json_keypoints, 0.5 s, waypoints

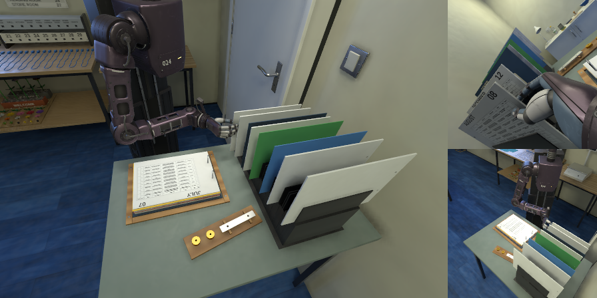R 375 64 158, 71 71 4, 71 -71 -1, 11, tips 12 27 104, 18 51 105, 4 52 106, -10 52 102, -24 54 92. Base. Camera 703 -518 660, -39 61 -70, 81 59 6
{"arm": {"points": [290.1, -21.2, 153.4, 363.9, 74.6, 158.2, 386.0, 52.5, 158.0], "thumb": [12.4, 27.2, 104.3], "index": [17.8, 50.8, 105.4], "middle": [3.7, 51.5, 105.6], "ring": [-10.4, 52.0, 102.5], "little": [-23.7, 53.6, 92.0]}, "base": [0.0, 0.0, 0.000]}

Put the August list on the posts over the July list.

{"arm": {"points": [291.2, -20.0, 153.5, 369.0, 71.8, 158.3, 383.1, 57.6, 158.2], "thumb": [12.5, 31.6, 104.4], "index": [17.8, 42.6, 104.9], "middle": [3.7, 44.9, 105.5], "ring": [-10.5, 40.1, 102.6], "little": [-23.1, 42.6, 92.1]}, "base": [0.0, 0.1, 0.001]}
